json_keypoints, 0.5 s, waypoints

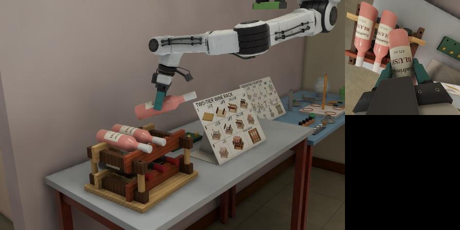R 756 384 291, 20 14 -97, 58 -82 0, 57. Base. Camera -157 1313 619, 65 -71 -27, -74 -67 -3
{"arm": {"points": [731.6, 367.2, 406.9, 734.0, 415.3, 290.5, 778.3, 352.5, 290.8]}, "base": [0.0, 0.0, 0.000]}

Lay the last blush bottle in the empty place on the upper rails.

{"arm": {"points": [732.4, 392.0, 353.8, 779.2, 437.2, 247.6, 794.9, 372.1, 247.8]}, "base": [-0.1, -0.1, 0.000]}
